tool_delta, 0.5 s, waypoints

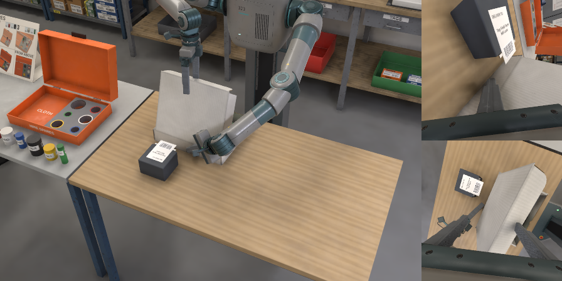R -109 1064 1550, -3 99 -11, 24 12 96, 122. L -127 1333 1460, -52 62 59, -40 -79 47, 0. Base. Camera 2183, -2 66 75, 100 3 0

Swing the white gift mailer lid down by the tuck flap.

R493515509505499492499 L498500501 B500500500
